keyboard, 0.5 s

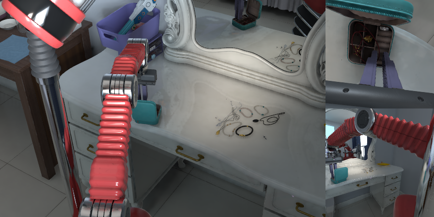R -130 1207 1570, 0 100 0, -99 0 17, 13. Camera 2037, -2 62 79, 100 4 0

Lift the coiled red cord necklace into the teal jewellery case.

> f9
